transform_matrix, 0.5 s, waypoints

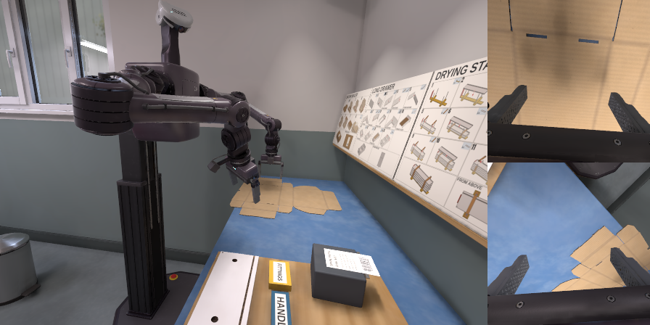R 384 -164 181, 8 43 -90, -73 64 24, 110. L 441 376 82, 0 0 -100, 100 -4 0, 110. Base. Camera 497 -876 437, -16 96 -22, 98 17 3
right matrix: -0.677 -0.732 0.076 0.384 -0.642 0.638 0.425 -0.164 -0.360 0.239 -0.902 0.181; gripper: 0.110
left matrix: 0.037 0.999 -0.001 0.441 0.999 -0.037 0.002 0.376 0.002 -0.001 -1.000 0.082; gripper: 0.110
base: 0.000 0.000 0.000

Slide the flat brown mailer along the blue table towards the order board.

right matrix: -0.677 -0.732 0.076 0.383 -0.642 0.638 0.425 -0.165 -0.360 0.239 -0.902 0.181
left matrix: 0.037 0.999 -0.001 0.443 0.999 -0.037 0.002 0.374 0.002 -0.001 -1.000 0.052; gripper: 0.091
